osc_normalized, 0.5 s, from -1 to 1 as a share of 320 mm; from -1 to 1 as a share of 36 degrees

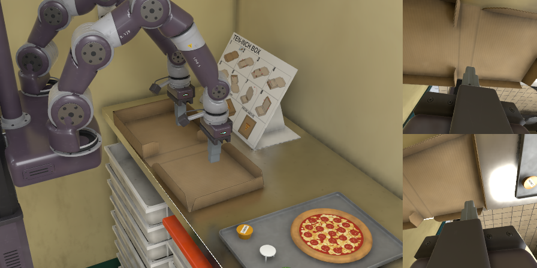R 419 -266 1022, 0 5 -100, -5 -100 -5, 0. L 432 -24 1020, -1 -5 -100, -4 -100 5, 0. Base. Camera -171 -1333 1788, 40 77 -49, 89 -46 0

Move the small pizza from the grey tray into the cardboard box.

[0.000, -0.002, -0.001, 0.000, 0.000, 0.000, 1.00, 0.000, -0.002, 0.000, 0.000, 0.000, 0.000, 1.00, -0.035, -0.326, 0.054]
